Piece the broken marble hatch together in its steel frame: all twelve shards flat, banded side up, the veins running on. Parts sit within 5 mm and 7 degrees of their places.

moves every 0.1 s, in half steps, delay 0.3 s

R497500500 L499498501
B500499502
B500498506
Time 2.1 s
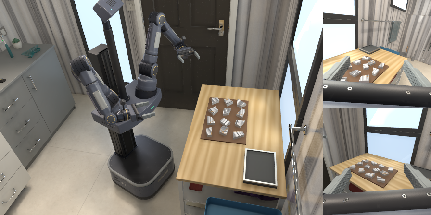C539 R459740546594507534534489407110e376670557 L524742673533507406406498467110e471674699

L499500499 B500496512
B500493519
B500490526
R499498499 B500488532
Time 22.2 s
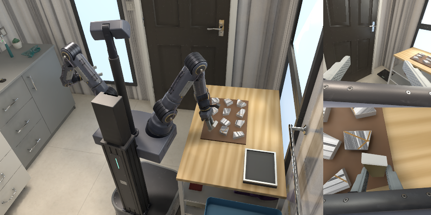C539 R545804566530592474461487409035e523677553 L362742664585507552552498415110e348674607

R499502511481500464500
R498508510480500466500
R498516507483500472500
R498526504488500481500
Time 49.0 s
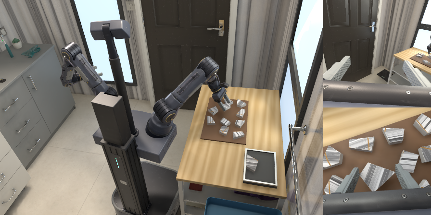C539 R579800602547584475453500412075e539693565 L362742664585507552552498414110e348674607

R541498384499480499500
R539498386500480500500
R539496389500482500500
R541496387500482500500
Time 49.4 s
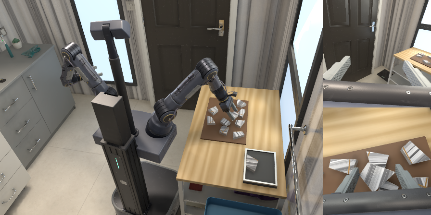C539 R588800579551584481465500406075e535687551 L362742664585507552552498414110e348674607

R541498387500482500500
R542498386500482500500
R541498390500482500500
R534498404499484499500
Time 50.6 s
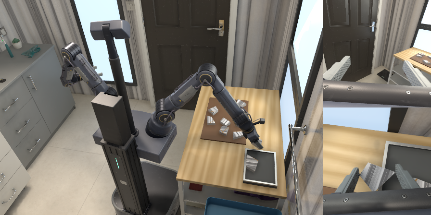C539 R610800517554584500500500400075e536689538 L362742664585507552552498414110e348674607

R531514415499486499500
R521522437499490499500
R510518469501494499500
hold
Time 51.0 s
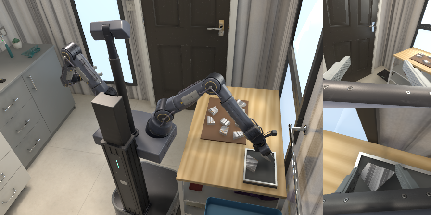C539 R618802496553585506513500401075e543699530 L362742664585507551552498414110e348674607

hold
R499496501
hold
hold
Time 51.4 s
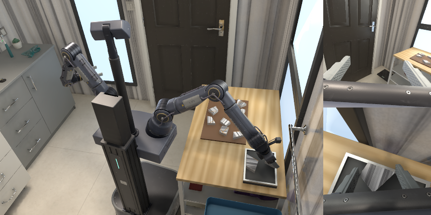C539 R619804492553584509515500401075e545703527 L362742664585507552552498415110e348674607

hold
R500496503
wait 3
R497506500
R499516501
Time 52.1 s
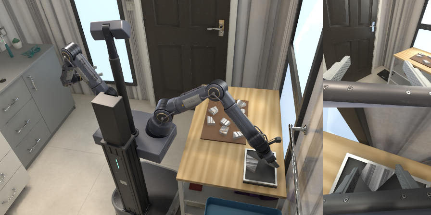C539 R619804492553584508515500401075e545703528 L362742664585507552552498415110e348674607

R496520501
R496516501
R496514501
R499514501
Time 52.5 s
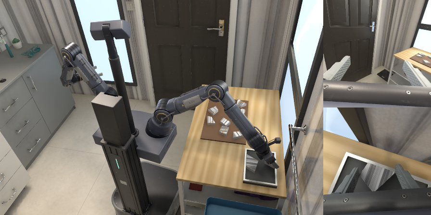C539 R619807492553584508515500401075e546705527 L362742664585507552552498415110e348674607

R501512499
R501508499
R501504499
hold
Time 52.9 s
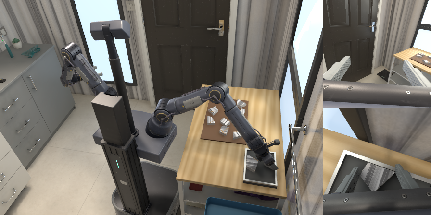C539 R619810493553584508515500401075e547706526 L362742664585507552552498415110e348674607

hold
hold
R499498501499500499510
R499498501499500499506
hold
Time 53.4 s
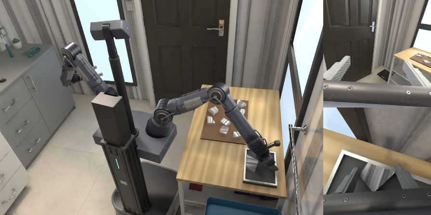C539 R620811492553584508515500401075e547707526 L362742664585507552552498415110e348674607

hold
R499488501
R496468504
R486452523501500501471
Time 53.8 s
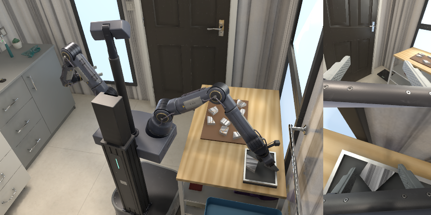C539 R619811492553584508515500401085e547707526 L362742664585507552552498415110e348674607

R469446552
R455458581500500503500
R446474598
R441490605500500503500
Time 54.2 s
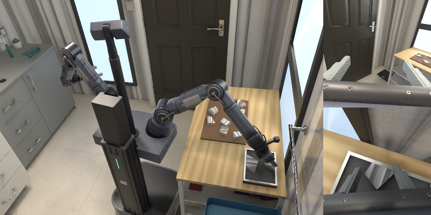C539 R617803497553584508515500401053e543700530 L362742664585507552552498415110e348674607

R440496609500500503500
R440500609498500504500
R441500608
R446500598501500504500e467472503
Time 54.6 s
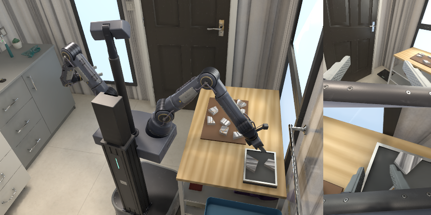C539 R606800518552585508515500401052e534687537 L362742664585507552552498415110e348674607

R454502580e475480496
R461504568e484486506
R463506566500500503500e493490534
R464512565e500494562
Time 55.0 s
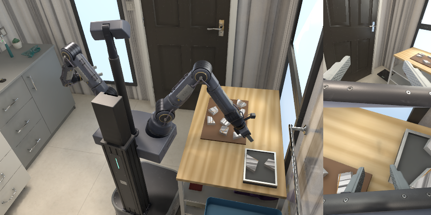C539 R595799538550586507515500401052e527681538 L362742664585507552552498415110e348674607

R466518561e503500578
R471524554e508508580
R481528536e515516567
R491530519e522520551
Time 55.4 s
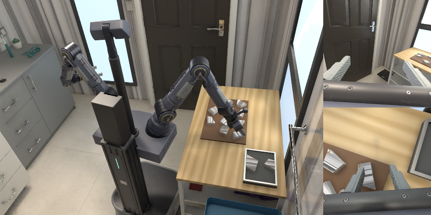C539 R588802551549587507515500401052e526680549 L362742664585507552552498415110e348674607

R495520507e514514528
R499506501501500501500e505504509
hold
hold
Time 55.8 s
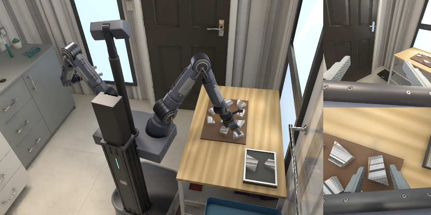C539 R585807556549587507515500401052e529683560 L362742664585507552552498415110e348674607

hold
R511518503
R524534505
R521538505
R508524500
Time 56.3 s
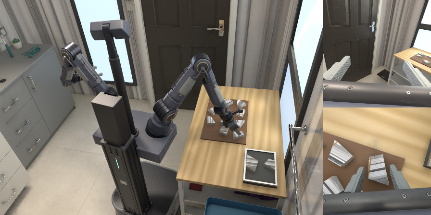C539 R585807556548587507515500401052e531684560 L362742664585507552552498415110e348674607

hold
R499502499
R499500499
R499500499500500500460
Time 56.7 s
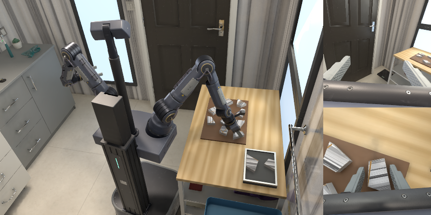C539 R588814557548587507515500401052e535689564 L362742664585507552552498415110e348674607

R499500499500500500460
R499498499500500500460
hold
R500498500500500500460
R500500500500500500490
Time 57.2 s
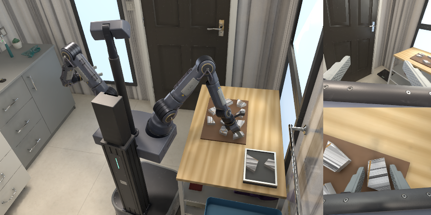C539 R588814557548587507515500401052e536689564 L362742664585507552552498415110e348674607

R500494500500500500490
R499474499500500500490
R500450494500502500500
R498436480500514500500
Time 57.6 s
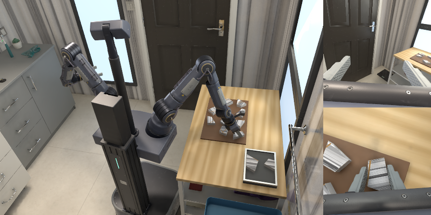C539 R588814557548587507515500401041e535689564 L362742664585507552552498415110e348674607

R498434462500526500500
R497454449500536500500
R498480445500540500500
R500494443500542500500
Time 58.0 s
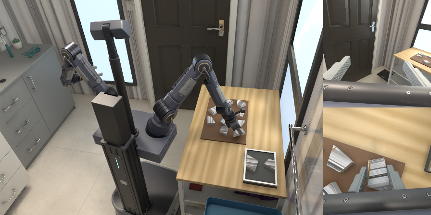C539 R588804554548587504509500400041e527680556 L362742664585507552552498415110e348674607

R500498441500542500500
R499498442500542500500
R499498442499542499500
R497498443499542499500
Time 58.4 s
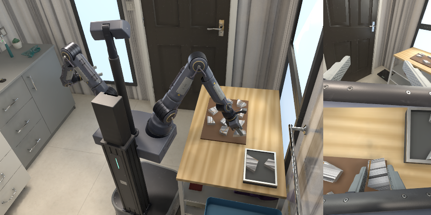C539 R588800542547588489477500403041e525680558 L362742664585507552552498415110e348674607

R496498442500542500500
R496500442500542500500
R499498442500540500500
R496498442500542500500
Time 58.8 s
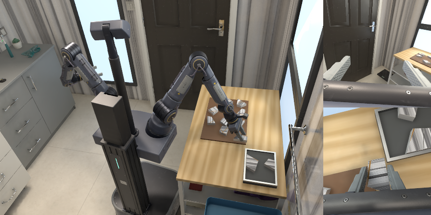C539 R587800532543587477452500412041e527681562 L362742664585507552552498415110e348674607

R496498442500542500500
R496500442500542500500e520518507
R496498445500540500500e521518505
R496498445500542500500e521520502
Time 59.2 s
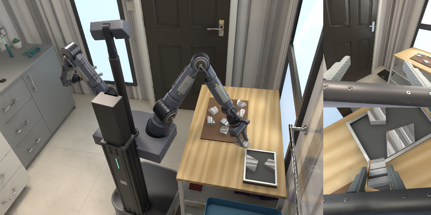C539 R586800518533587464426500433041e530684562 L362742664585507552552498415110e348674607

R494498443499542499500e523520495
R494500443500542500500e523522493
R494498443500542500500e524522491
R497498443500542500500
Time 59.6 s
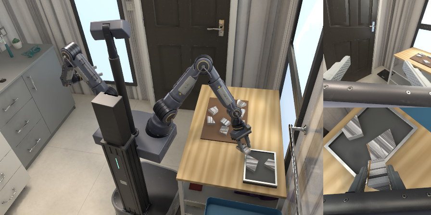C539 R586800509523587457411500454041e534688562 L362742664585507552552498415110e348674607

R496498445500540500500
R494498446500540500500
R494498446500542500500
R495498447500542500500
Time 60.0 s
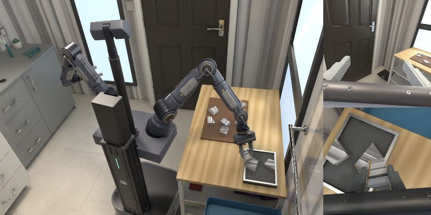C539 R585800497509587452402500482041e540693560 L362742664585507552552498414110e348674607

R495500447500540500500
R495502447499540499500
R494506449499538499500
R495514462500530500500
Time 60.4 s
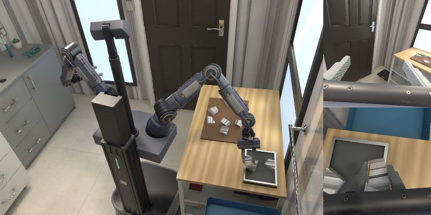C539 R584800486494587452401500511041e545699555 L362742664585507552552498414110e348674607

R498520474500520500500
R499516487
hold
hold
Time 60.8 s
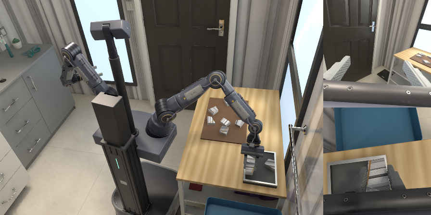C539 R583803477483587454406500535041e550707550 L362742664585507552552498414110e348674607

R499498501500500500500
hold
R500506500
R500514500
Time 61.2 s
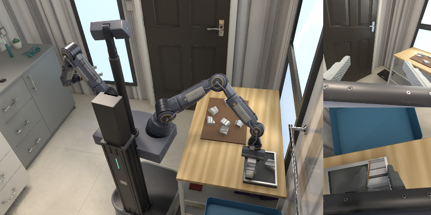C539 R583804476482587455407500537041e551708550 L362742664585507552552498415110e348674607

R500518500500502500500
R500516503
R500512503
R500512503
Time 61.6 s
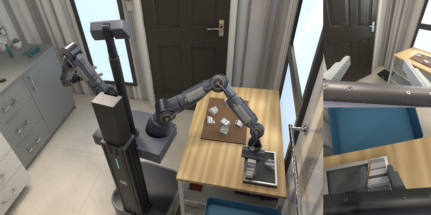C539 R583807476482587455407500538041e552709550 L362742664585507552552498415110e348674607

R500512500
R500510500
hold
hold
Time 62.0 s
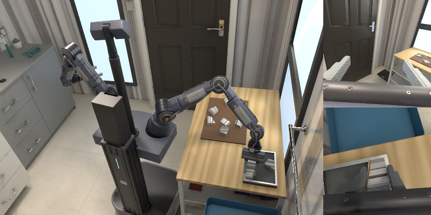C539 R584810477481587455408500538041e553711550 L362742664585507552552498415110e348674607

R497498500
hold
R500500500500500500510
R500498500500500500507
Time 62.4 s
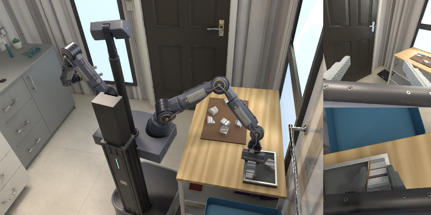C539 R584811477481587455408500538041e553712550 L362742664585507552552498415110e348674607

hold
hold
R499496501
R499482501500498500500
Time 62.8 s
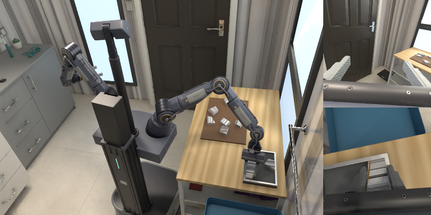C539 R584811477481587455408500538050e553712550 L362742664585507552552498415110e348674607

R499466501500496500506
R497452511500486500500e478460517
R495448524500474500500
R493464534499466501500
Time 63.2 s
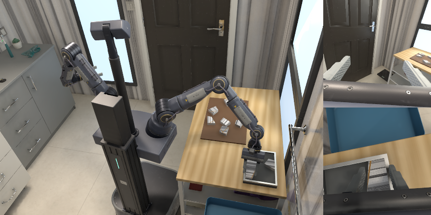C539 R584806477482587454407500536048e552709550 L362742664585507552552498415110e348674607

R491480538497462500500
R492494539497460500500
R492498539497458500500
R494500541499458501500
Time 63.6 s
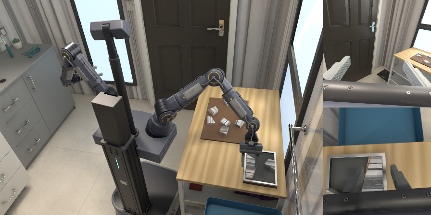C539 R583800483492587451401500515054e545699555 L362742664585507552552498415110e348674607

R492498542499458501500
R492498539499458499500
R492500539499458499500
R494500541499460499500
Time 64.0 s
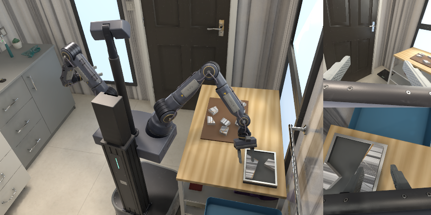C539 R581800491507586449401500486054e539692559 L362742664585507552552498415110e348674607

R492500542497458500500
R492498542497458500500
R491500541499460499500
R492500539499460499500
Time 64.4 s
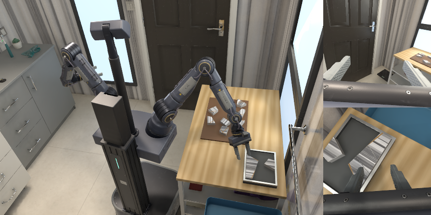C539 R580800500523585453410500457054e534687561 L362742664585507552552498415110e348674607

R492500542499458499500
R492498542499458499500
R492500542499458499500
R492500542499458499500
